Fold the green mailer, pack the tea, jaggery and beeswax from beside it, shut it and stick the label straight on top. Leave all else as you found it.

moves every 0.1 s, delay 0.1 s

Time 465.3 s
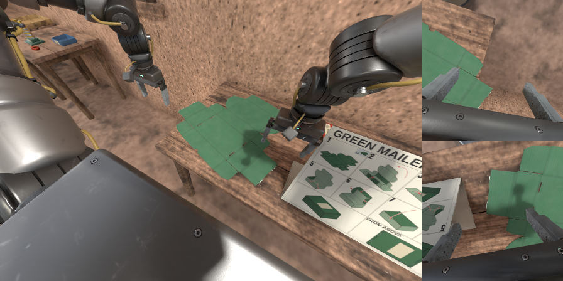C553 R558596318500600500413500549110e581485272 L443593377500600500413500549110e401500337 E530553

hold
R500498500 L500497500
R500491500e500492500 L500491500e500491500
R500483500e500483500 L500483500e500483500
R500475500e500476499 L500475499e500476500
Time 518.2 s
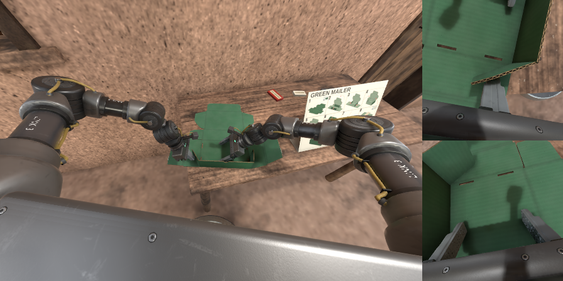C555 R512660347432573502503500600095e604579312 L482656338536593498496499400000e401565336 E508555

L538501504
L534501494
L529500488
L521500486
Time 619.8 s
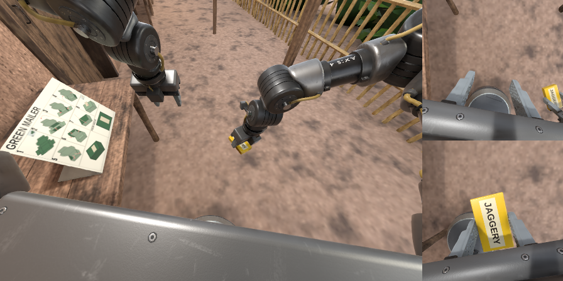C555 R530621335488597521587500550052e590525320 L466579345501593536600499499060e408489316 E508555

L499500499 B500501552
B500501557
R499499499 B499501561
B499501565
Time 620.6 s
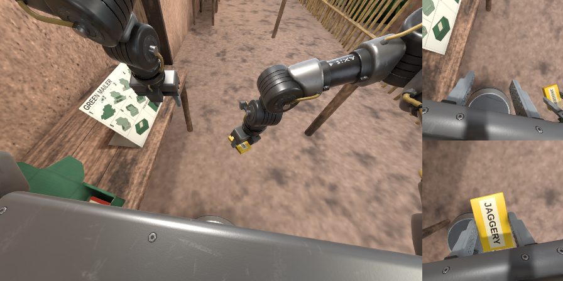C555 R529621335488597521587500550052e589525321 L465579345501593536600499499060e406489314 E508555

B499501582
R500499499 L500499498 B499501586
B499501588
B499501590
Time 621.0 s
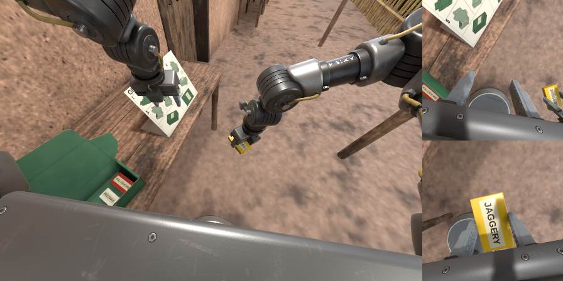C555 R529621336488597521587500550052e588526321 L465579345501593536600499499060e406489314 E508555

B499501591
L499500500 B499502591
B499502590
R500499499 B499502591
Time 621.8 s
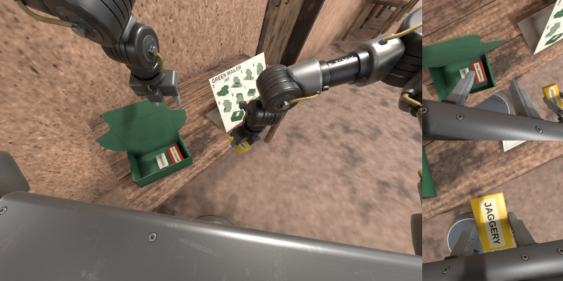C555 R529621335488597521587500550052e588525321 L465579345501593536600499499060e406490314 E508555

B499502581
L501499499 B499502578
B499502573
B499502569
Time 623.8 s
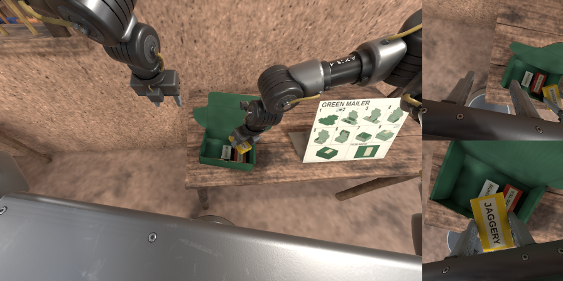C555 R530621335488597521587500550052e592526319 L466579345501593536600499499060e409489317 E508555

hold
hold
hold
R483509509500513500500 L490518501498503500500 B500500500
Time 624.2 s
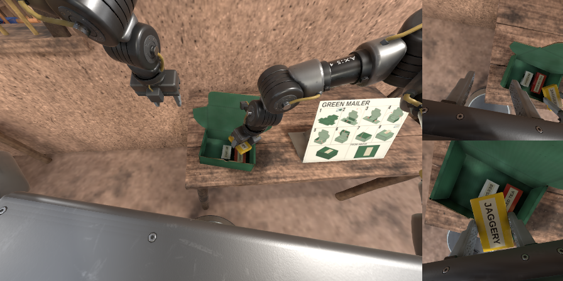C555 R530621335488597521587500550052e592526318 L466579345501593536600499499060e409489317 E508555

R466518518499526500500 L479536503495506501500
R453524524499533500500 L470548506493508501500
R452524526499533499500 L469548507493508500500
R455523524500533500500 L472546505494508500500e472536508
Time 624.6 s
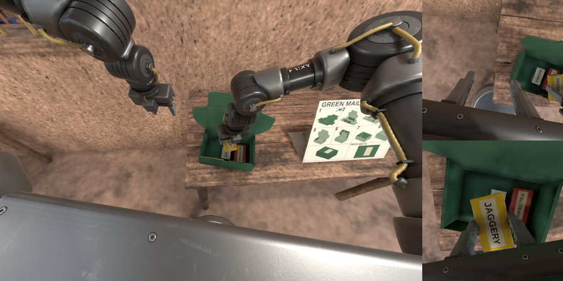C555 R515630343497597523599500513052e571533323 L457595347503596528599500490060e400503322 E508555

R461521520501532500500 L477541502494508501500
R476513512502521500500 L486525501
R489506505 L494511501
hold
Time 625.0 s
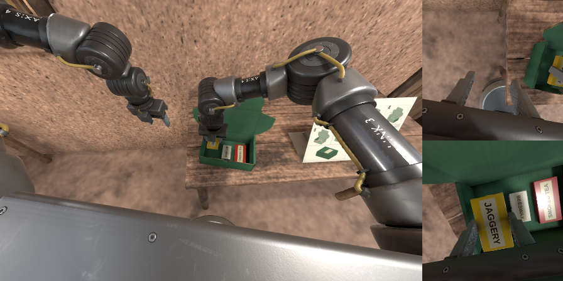C555 R504636349505597524598500483052e554541324 L450607348504597522599500483060e393512324 E508555

hold
hold
L500499499
R499502501
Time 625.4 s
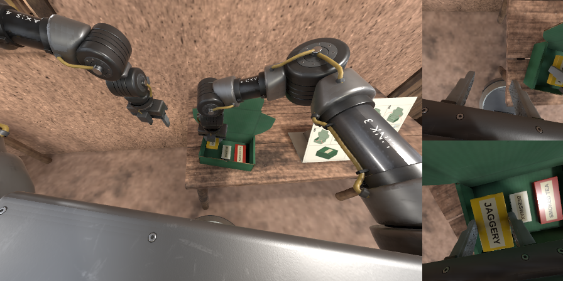C555 R503636349504597524599500483052e553541324 L449607348504597522599500483060e393512324 E508555

R500513501
R501527500
R502535500
R501536500
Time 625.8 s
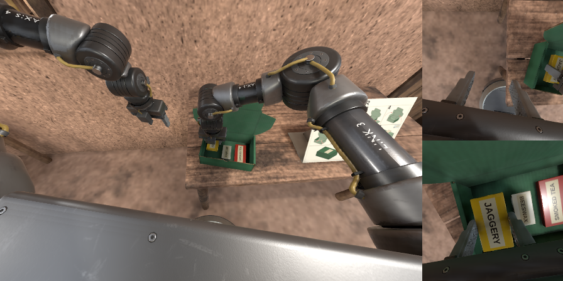C555 R503643350504597524599500483052e553545324 L449606348504597522599500483060e393512324 E508555

R500532501
R500528500e495519499
R500523500
R500518500500500500506
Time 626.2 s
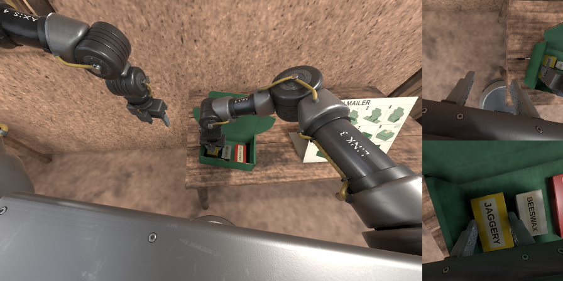C555 R504654350504597524599500483052e551553324 L449605348504597522599500483060e393511324 E508555

R500509500e502511498
hold
hold
hold
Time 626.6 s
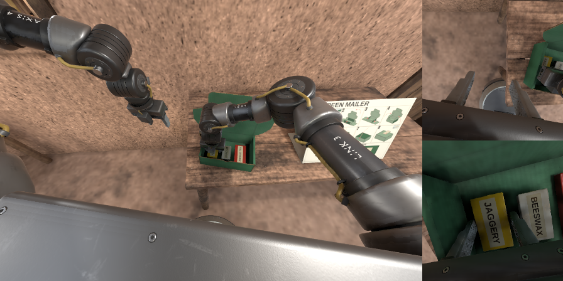C555 R504660350504597524599500483058e551560324 L449607348504597522599500483060e393513324 E508555

hold
hold
hold
hold
R500474500
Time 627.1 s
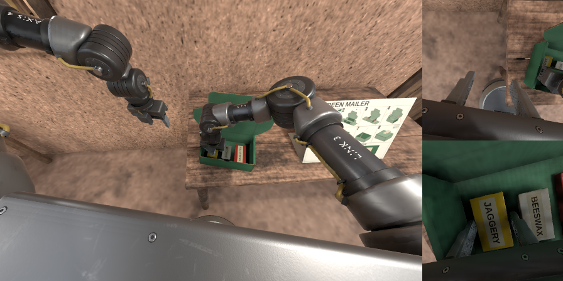C555 R504660350504597524599500483058e551560324 L450607348504597522599500483060e393513324 E508555

R501449500500500501497
R503434502501501502500
R509437504501503505486 L504501498
R520443512502507512500 L523510493
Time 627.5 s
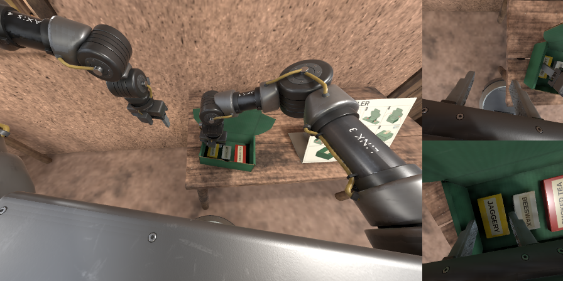C555 R504641350503597525598502482047e558544325 L450607348504597522599500483060e393513324 E508555

R531450520503511520491e577472496 L543520487
R538453521501514525500e589481489 L557526483
R539450517497515527500 L560526482
R534446508490516528500 L558525481
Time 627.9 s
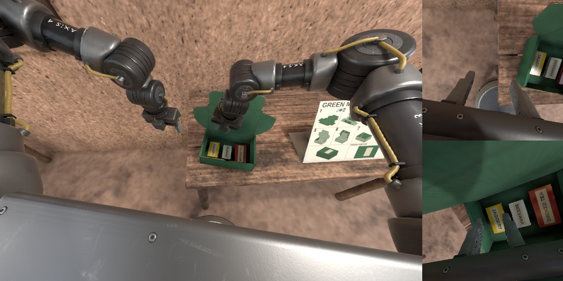C555 R516620357481594528590528467034e589535321 L466614343504597522599500483060e415516334 E508555

R529445501484517528500 L555525480e572516516
R523446494479518527500 L554526481e571517510
R520447490475518526500 L555526482
R517450486473518524500 L557526481
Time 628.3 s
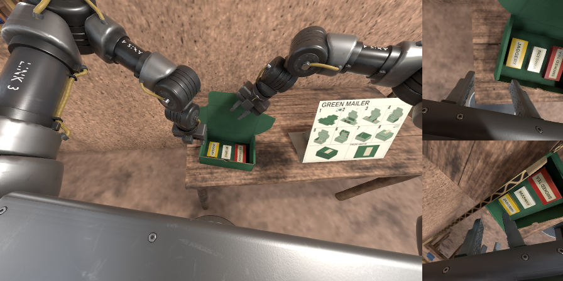C555 R527598357452586516564547439034e614535311 L489625336504597522599500483060e444523340 E508555

R516454485472519523500 L557526481
R518470489472521522500 L556526481
R524487495473522522500 L552524483e556523487
R532506504474523522500 L534515489
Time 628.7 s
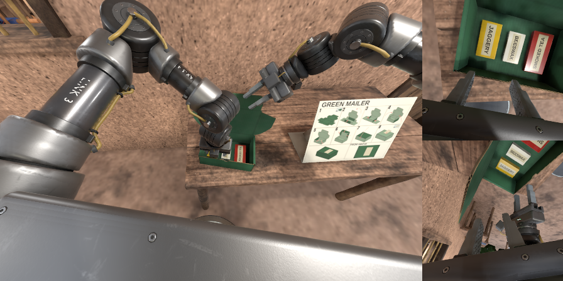C555 R535582353429570503529533410034e628542302 L511636328504597522599500483060e469534337 E508555

R539517512476524522500 L514506496
R545519522479524521500
R545516528482521519500
R531509521489514512500
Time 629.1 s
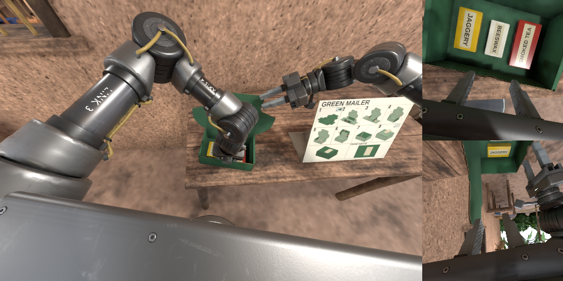C555 R551587358413548510491506401034e638558291 L517638326504597522599500483060e472534335 E508555

R514505509
R501500501500501501500
R498500499
hold
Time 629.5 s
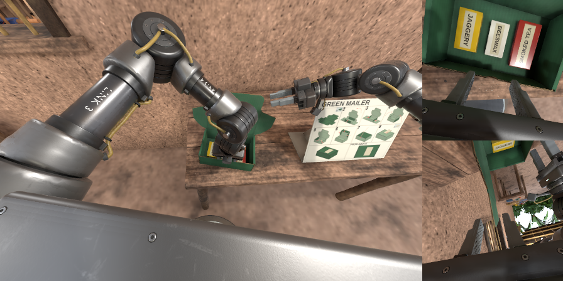C555 R557589362411542515483498402034e639560289 L517638326504597522599500483060e472534335 E508555

hold
R488506503499500500500e495499507 L500506500
R477512505498499500486e488504513 L499512501
R473513505 L499514501
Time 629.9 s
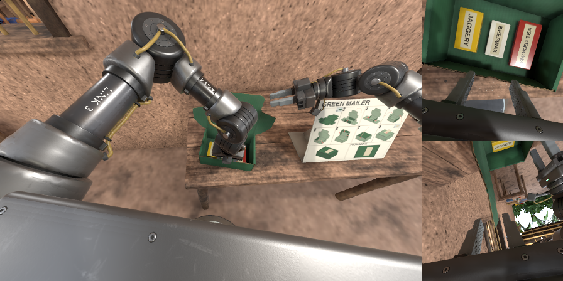C555 R554591363410542514483497402034e637561292 L517640326504597522599500483060e472537336 E508555

R480509504500500500466 L498510501
R489504501 L500505499
L500505499
hold
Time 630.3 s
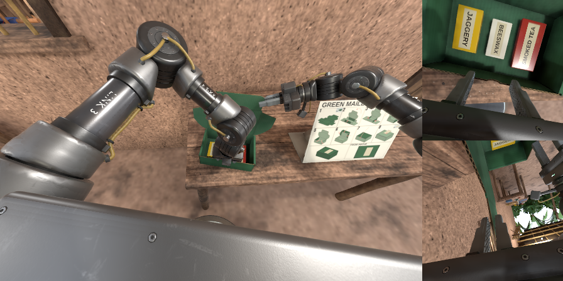C555 R547594364410542514483497401002e635563294 L517642327504597523599500483060e473538336 E508555

R500501501502500499500
R500501497514500497500
R499502492529500495500
R498505487544500492500
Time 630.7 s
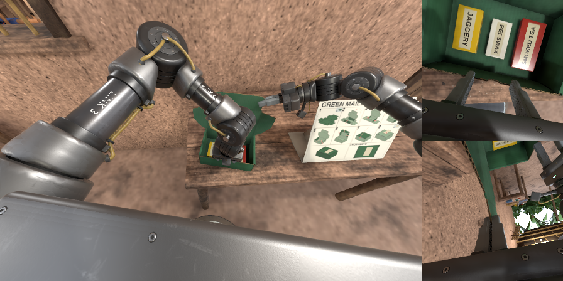C555 R547594364411542516484504401002e636564293 L517642327504597523599500483060e473538336 E508555

R498508485554500491500
R498512486559500490500e519526461
R498515488561499491500
R499517492560499490500
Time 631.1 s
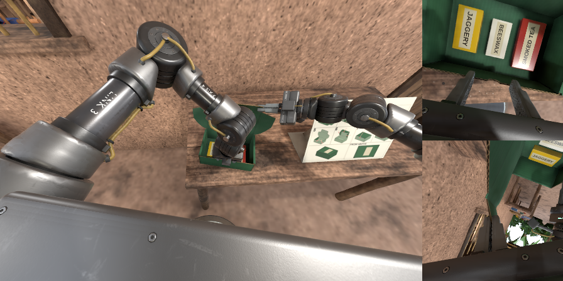C555 R546597357416529546489574433002e646574276 L517642327504597523599500483060e473538336 E508555

R499519495560499490500
R500519499559499490500
R500518502557499491500e483538496
R501516504550500492500e481530505
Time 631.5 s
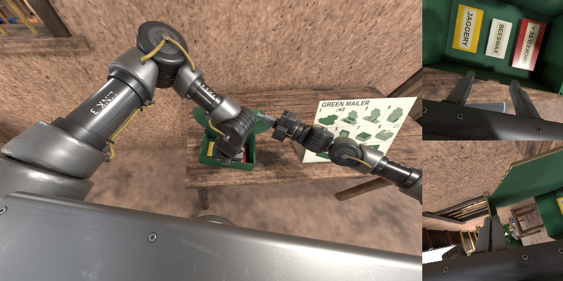C555 R546603355418501557500600499002e644587269 L517642327504597523599500483060e473538336 E508555

R501512505541500493518
hold
R501501501503501500526 L498502500499501500500
R505497495482501503500 L490486503499506500500
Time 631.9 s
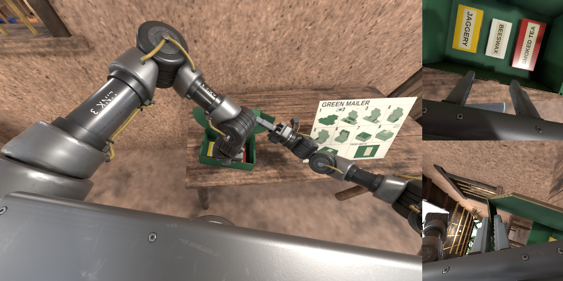C555 R546607356416478550508586551022e638596271 L517642327504597523599500483060e473538336 E508555

R511493489469500505506 L478470508499512499496
R518489484464500506500 L462465515499520496500
R522488483468499503500 L449472519498527495493
R525490491487495487500 L441477522498531494500
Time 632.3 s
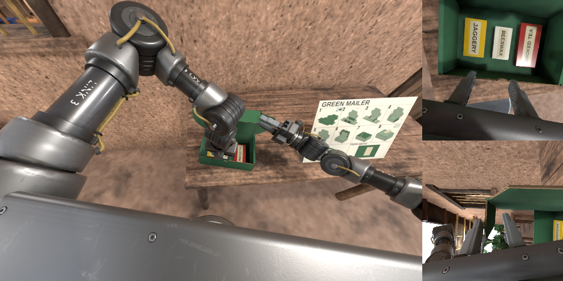C555 R551604351418494556502599513034e647586263 L506632331511597520593497464053e449528341 E508555

R527493501508488471503 L441478524498532494496e393489496
R530496506520483462500 L446478525499532494500
R532496507523481460500 L452476530500533494495
R531498508524481459500 L466473538502535491500
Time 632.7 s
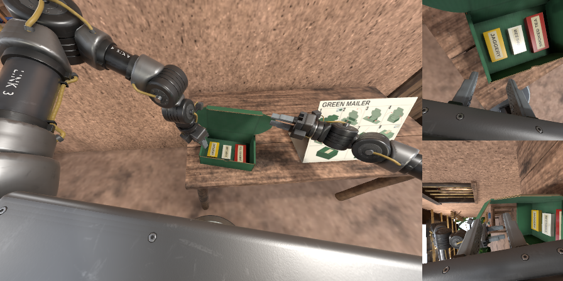C555 R562602351413522544536590525037e652569264 L484623340526596510569489428044e409525336 E508555

R525500509523480460500 L479471547505537489495
R516504509521475465500e490464531 L487469553507539487500
R508507508519468469500e483463542 L491471555507539487500
R502510509517464470500 L500481556508538487500
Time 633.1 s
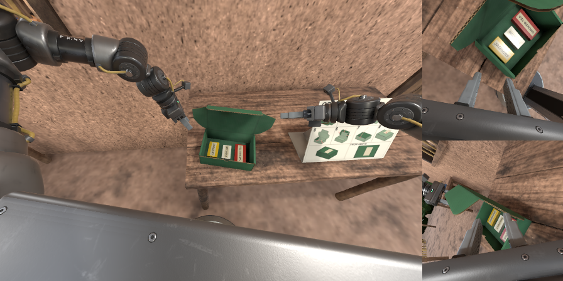C555 R571602355421553530558550564037e649554276 L476611359543590499523488403039e395525331 E508555

R499512510516463471500 L508493551509534487500
R498513511516463471500 L509499534506522491500
R498512510515465473500 L504500514503509496500
R498507506511477481500
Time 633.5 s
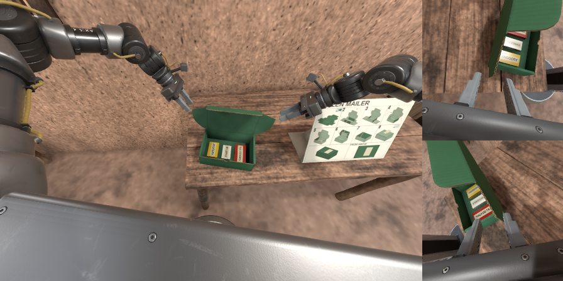C555 R571606358434575511535517592037e639544290 L477608375553584488484496401039e402527334 E508555

R499502501
hold
hold
hold
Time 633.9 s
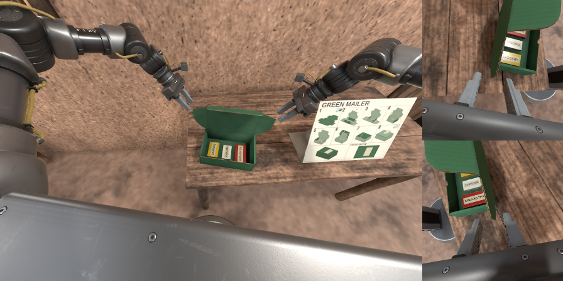C555 R571608360446584506517503599037e633538297 L478608376553584488483497402039e403528335 E508555

hold
hold
R497499499
L499500500
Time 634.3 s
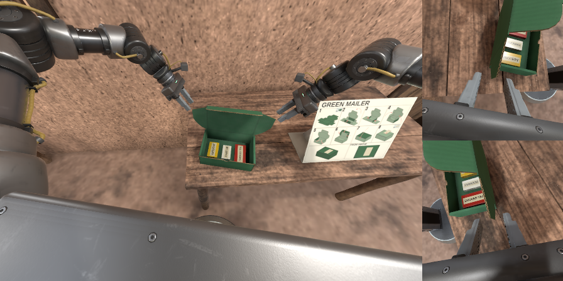C555 R571608359446584506517503598037e633538297 L478608376553584488483497401039e403528334 E508555

hold
hold
hold
hold
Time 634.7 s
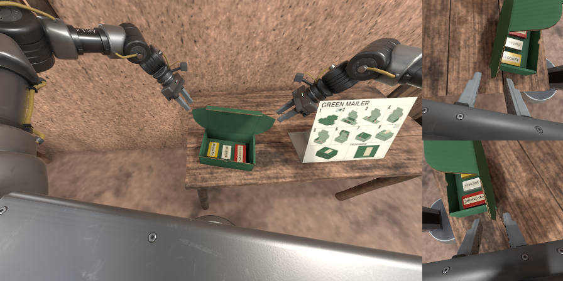C555 R571608359446584506517504598037e632538297 L477608376553584488483497401039e402528334 E508555

R493512499503499500495 L509512494503500499493
R486523499505499499481 L516523490505499499479
R485524499504499499500 L516525491e504512504
R489516501502500500476 L511516497502500500465
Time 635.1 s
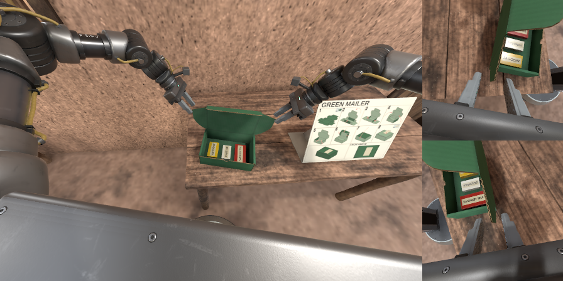C555 R567614359447584509516499599018e632542298 L481614373554584492484501401028e402531335 E508555

L505508499
R498503499500500500500
hold
R499503499500503500500 L501502498499496500500
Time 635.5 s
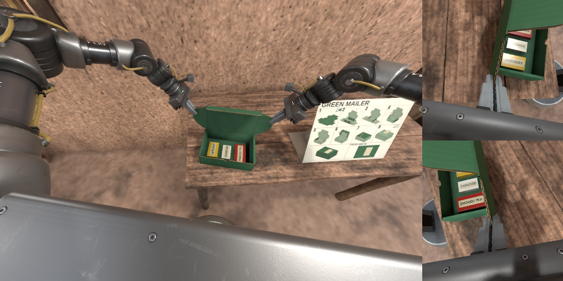C555 R565616360446584510516498599002e632543298 L483616373554584493484502401002e403532336 E508555

R496503492500521500500 L502502491499479499500
R492503483500541500500e524510475 L503502482500459499500
R487503478500552501500e517509481 L506502476500448499500e478506491
R484503480500553501500e499503502 L510502476499447499500e503503502
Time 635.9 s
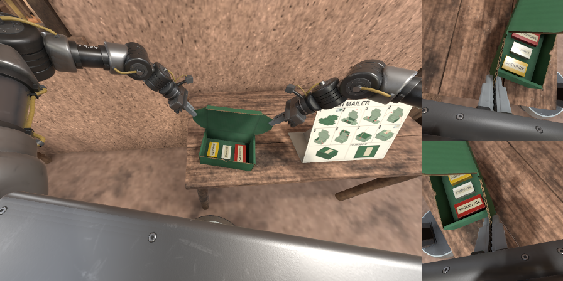C555 R564615355453583529550498586002e639545291 L483615369553584513520503402002e394533332 E508555

R483503487499548501500e480495522 L513502482498452499500e522504512
R483504492499542501500e465488536 L514503486499458499500e540507518
R483503494499537501510 L514502489499463499510e556499520
R488503496499526500508 L510502492499474499508e548492514
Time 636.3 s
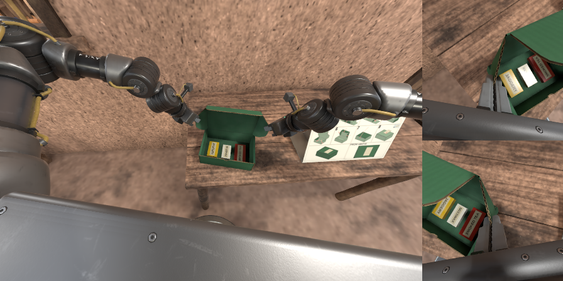C555 R558616350476583551590499544002e632544298 L486616362538583541571502430002e402535336 E508555

R494503498499512500500
hold
R500499499499500500517 L500499499500500500516
R505496491500494500500 L493496493500506500500
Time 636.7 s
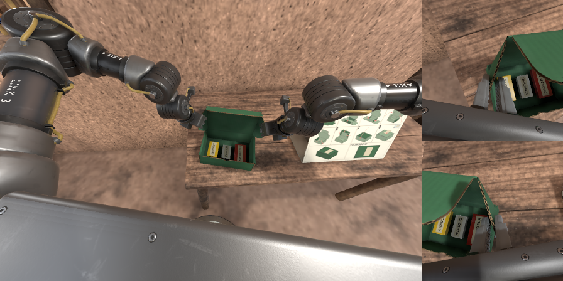C555 R555617349488583555598499522010e621539307 L489617360529583548585501448012e414533339 E508555

R514493480499487500540 L480493485499513500540
R534498482489490508540 L462498494487510496500
R553506497475500519540 L449506514471500490500
R558512513466507526540 L450512532459493487527e444529475
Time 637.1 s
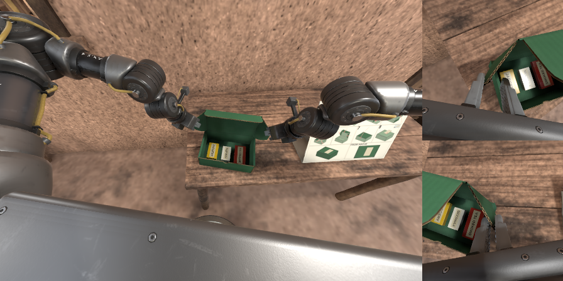C555 R564616344478587545594508532018e639543291 L479616358536586535579492440042e392537332 E508555

R542514524463509525536 L468514536457491489500
R519513526466509520500e481502524 L489513530461491492500e524511514
R497508519476506512500e475498531 L508508517473494496500
R484502506487503506500 L517502501485497499500
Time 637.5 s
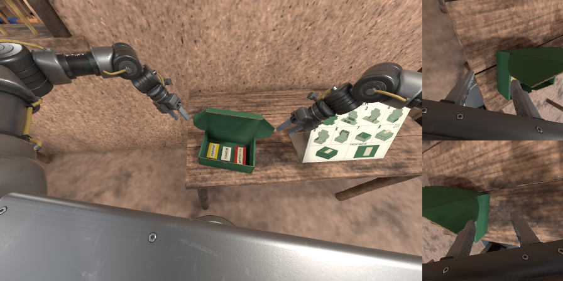C555 R578621351453588506588547507062e637545293 L468621369547588491581453465062e394542332 E508555

R477498489495501502500 L519498483
R476498480 L517498474499499500500
R474500481 L519500473
R471500489501497500500 L523501480502503499500
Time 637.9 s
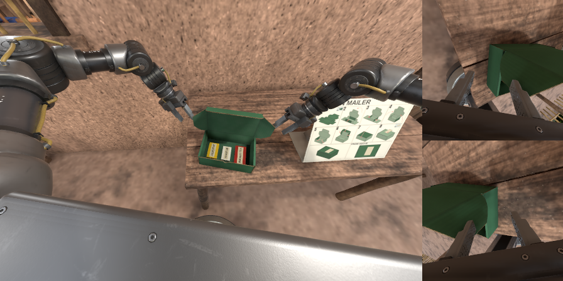C555 R570620349450587501587550502061e635545295 L475620364547587485582450471062e396543335 E508555

R472501501506486500500 L526501492506515498500
R476500510513472500500 L526501502512528497500
R482499518520459499500 L524499511519541496500
R486498521523450497500 L520498515523549495500e539479511
